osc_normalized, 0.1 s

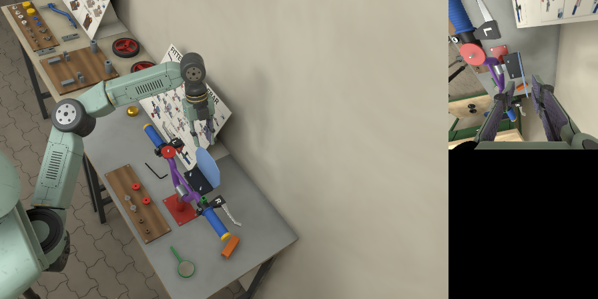R 761 72 298, 5 -31 -95, 98 -17 11, 32. Base. Camera 257 -554 1263, 44 45 -78, 82 -56 14

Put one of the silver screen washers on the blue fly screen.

[-0.103, 0.051, 0.005, 0.068, -0.117, -0.205, 0.47, 0.000, 0.000, 0.000]
